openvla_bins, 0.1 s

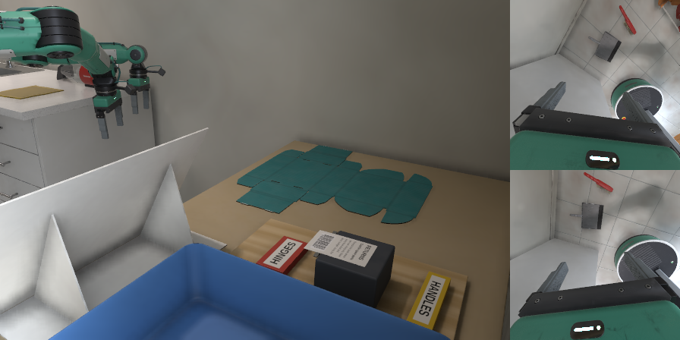R -481 -140 1425, 1 89 45, -12 45 -89, 110. L -456 -247 1685, -1 95 31, -11 30 -95, 110. Base. Camera 511, 0 -93 -38

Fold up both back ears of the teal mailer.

128 128 128 128 128 128 255 128 128 128 128 128 128 255 142 122 125
